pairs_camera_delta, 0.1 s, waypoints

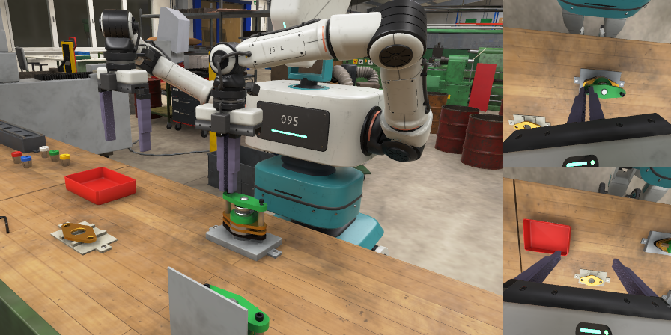R -295 -64 934, -2 95 32, 78 22 -59, 128. L -49 38 832, -3 95 31, 91 15 -39, 9. Base. Camera 418, 2 -95 -32

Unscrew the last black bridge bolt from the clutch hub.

R: position x=+0 y=+0 z=+0 | L: position x=+0 y=+0 z=+1 rotation rx=+1.0 ry=-37.0 rz=-12.3 grip=-8 | base forward=+0 left=+0 turn_left=+0.0
